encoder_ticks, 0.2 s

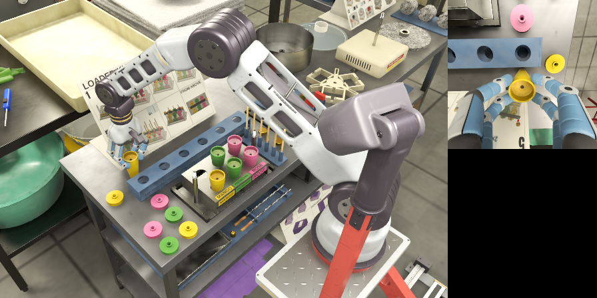R joints -17 48 83 0 49 -73, 851 197 102, 0 0 -100, 0 100 0, 29, tips 18 -23 147, 18 22 147, -18 22 147, -18 -23 147. Torso joints 503. Camera 36 609 992, 51 -50 -70, -70 -72 0
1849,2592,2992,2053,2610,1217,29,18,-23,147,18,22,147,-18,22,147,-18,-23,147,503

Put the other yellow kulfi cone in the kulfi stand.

1849,2587,2991,2053,2616,1218,12,18,-16,144,18,8,142,-18,10,142,-18,-10,142,503
